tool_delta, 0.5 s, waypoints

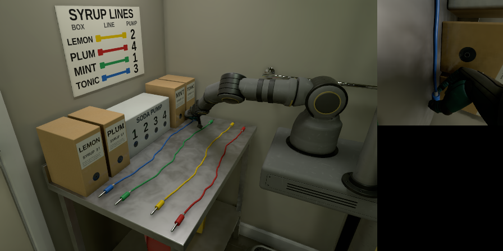R 30 528 1184, 35 67 66, -88 0 47, 10, tips 13 22 104, 13 53 105, 5 36 62. Base. Camera 539, 0 43 90, 100 0 0

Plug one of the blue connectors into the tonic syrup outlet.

R500500500500500500490t501511497i502487497m500500498 B500500500
